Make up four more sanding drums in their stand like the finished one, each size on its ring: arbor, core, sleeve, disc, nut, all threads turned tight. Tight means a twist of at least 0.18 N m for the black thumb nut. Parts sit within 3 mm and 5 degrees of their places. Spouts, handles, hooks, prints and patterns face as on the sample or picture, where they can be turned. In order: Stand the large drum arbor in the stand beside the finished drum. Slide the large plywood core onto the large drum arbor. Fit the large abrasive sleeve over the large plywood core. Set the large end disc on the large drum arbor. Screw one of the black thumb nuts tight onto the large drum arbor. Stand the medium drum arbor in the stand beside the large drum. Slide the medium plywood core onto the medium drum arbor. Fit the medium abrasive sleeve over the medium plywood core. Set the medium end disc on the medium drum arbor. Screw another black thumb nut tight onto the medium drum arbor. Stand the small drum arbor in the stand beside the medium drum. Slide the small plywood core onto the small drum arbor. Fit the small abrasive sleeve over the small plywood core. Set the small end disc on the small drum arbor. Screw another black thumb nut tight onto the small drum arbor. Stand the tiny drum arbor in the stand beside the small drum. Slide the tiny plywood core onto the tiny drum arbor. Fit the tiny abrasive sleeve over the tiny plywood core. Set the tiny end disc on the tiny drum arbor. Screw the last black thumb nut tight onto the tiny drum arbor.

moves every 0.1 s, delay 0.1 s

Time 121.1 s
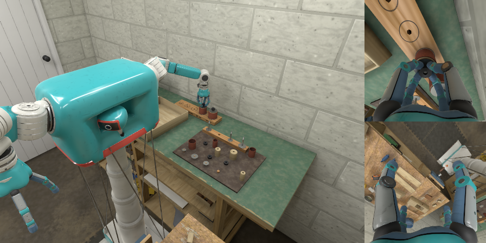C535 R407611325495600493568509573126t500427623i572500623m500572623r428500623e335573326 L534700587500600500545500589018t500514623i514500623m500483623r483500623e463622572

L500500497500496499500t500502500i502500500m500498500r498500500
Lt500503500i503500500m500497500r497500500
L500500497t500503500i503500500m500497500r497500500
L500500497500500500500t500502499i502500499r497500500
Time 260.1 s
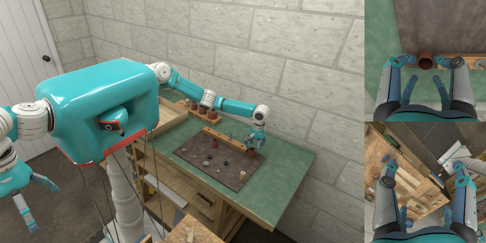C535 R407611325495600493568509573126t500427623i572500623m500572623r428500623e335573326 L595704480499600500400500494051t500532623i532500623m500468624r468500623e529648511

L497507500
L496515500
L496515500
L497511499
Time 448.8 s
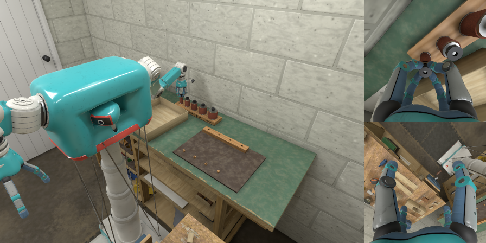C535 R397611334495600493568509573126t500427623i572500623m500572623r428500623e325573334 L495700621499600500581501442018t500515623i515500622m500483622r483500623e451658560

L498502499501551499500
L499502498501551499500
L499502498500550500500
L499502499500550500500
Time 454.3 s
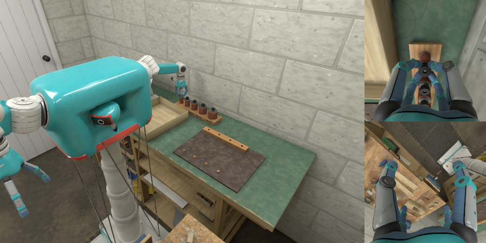C535 R397611334495600493568509573126t500427623i572500623m500572623r428500623e325573334 L495699621500600500493500600020t500516623i517500623m500483623r484500623e435631576

Lt500494497i492500496m500508496r509500496
L499499498t500498499i497500499m500503499r503500499
Lt500501500i501500500m500499500r499500500
Lt500502500i502500500m500498500r498500500
L499497498t500503500i503500500m500497500r497500500e520507501
L499487498t500504500i504500500m500496500r496500500e518509500
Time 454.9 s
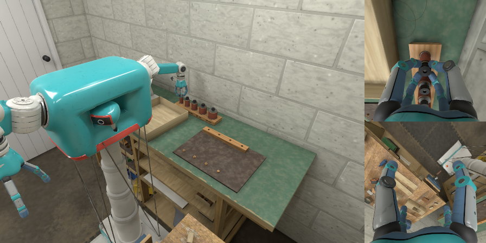C535 R397611334495600493568509573126t500427623i572500623m500572623r428500623e325573334 L495699621500600500493500600024t500518623i519500623m500481623r482500624e435631576

L498476496t500511500i511500500m500489500r488500500e516510499
L494465492t500512500i512500500m500489500r488500500e509504501
L489458488m500491500e501494503
L483465481i505500500
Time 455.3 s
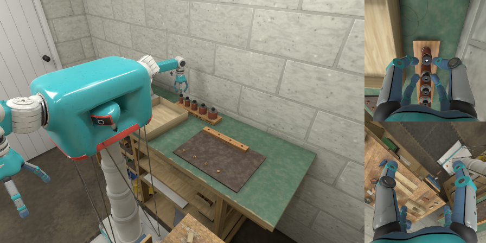C535 R397611334494600493568509573126t500427623i572500623m500572623r428500623e325573334 L494686619500600500493500600044t500529623i528500623m500472623r472500624e433633574

L480477477
L483487480
L488493486
L492496492
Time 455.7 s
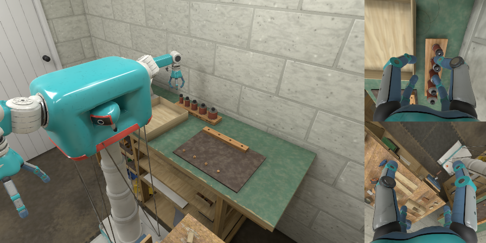C535 R397611334495600493568509573126t500427623i572500623m500572623r428500623e325573334 L487677612500600501493499600050t500532623i532500623m500469623r469500624e423629572

L495498495
L497499496
hold
hold
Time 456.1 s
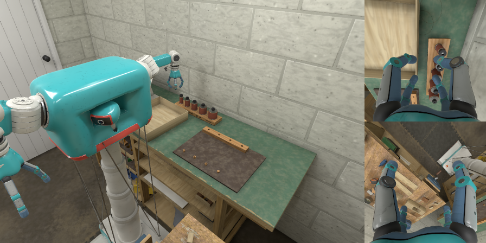C535 R397611334495600493568509573126t500427623i572500623m500572623r428500623e325573334 L485676610500600500493500600050t500532623i532500623m500469623r469500624e420629571

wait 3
L498501498
hold
hold
L499500498
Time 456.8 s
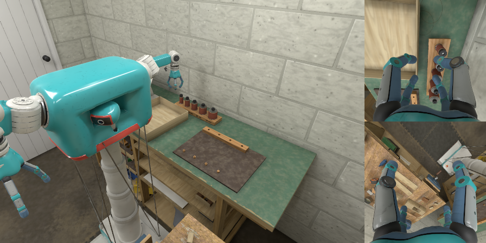C535 R397611334495600493568509573126t500427623i572500623m500572623r428500623e325573334 L485676610500600500493500600050t500532623i532500623m500469623r469500624e420629571

hold
hold
hold
hold
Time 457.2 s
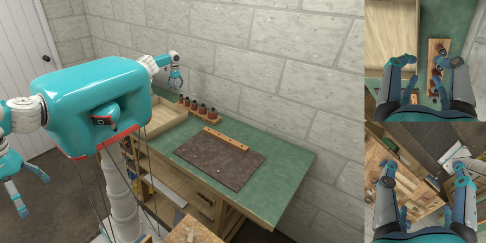C535 R397611334495600493568509573126t500427623i572500623m500572623r428500623e325573334 L485676610500600500493500600050t500532623i532500623m500469623r469500624e420629571

hold
hold
hold
hold
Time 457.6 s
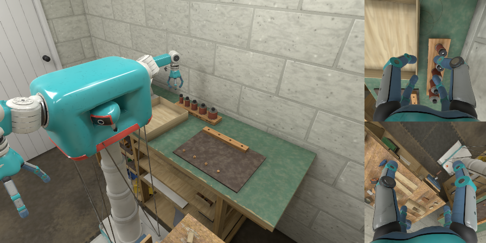C535 R397611334495600493568509573126t500427623i572500623m500572623r428500623e325573334 L485676610500600500493500600050t500532623i532500623m500469623r469500624e420629571

done
